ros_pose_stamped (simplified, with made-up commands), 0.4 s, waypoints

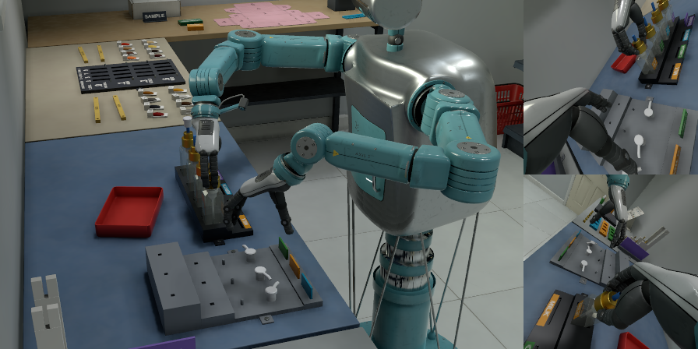R 553 54 139, -1 2 -100, 34 94 1, 27, tips 15 25 124, 24 67 125, 6 66 125. L 509 289 137, 0 0 -100, -86 50 0, 96, tips 15 12 123, 24 -106 124, 6 -106 126. Base. Camera 861 1461 839, -26 -86 -43, -96 29 0
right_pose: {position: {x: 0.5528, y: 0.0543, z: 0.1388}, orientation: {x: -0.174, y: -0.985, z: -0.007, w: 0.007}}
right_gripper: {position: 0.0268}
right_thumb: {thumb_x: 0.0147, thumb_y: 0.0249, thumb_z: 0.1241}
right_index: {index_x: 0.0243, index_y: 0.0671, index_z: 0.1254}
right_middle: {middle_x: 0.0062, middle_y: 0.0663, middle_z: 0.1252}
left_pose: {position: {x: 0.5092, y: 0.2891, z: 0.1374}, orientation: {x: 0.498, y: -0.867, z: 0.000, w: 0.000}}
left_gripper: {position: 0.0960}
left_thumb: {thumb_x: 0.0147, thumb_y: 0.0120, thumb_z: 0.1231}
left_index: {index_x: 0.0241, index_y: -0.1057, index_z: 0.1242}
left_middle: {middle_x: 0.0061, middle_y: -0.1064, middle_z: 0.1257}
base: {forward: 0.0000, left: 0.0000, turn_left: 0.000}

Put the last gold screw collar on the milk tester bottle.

right_pose: {position: {x: 0.5528, y: 0.0544, z: 0.1334}, orientation: {x: -0.187, y: -0.982, z: -0.007, w: 0.007}}
right_gripper: {position: 0.0117}
right_thumb: {thumb_x: 0.0178, thumb_y: 0.0550, thumb_z: 0.1132}
right_index: {index_x: 0.0218, index_y: 0.0512, index_z: 0.1204}
right_middle: {middle_x: 0.0052, middle_y: 0.0516, middle_z: 0.1191}
left_pose: {position: {x: 0.5090, y: 0.2923, z: 0.1407}, orientation: {x: 0.498, y: -0.867, z: 0.000, w: 0.000}}
left_gripper: {position: 0.0731}
left_thumb: {thumb_x: 0.0146, thumb_y: -0.0031, thumb_z: 0.1246}
left_index: {index_x: 0.0240, index_y: -0.0865, index_z: 0.1254}
left_middle: {middle_x: 0.0061, middle_y: -0.0907, middle_z: 0.1254}
base: {forward: 0.0000, left: -0.0001, turn_left: 0.000}
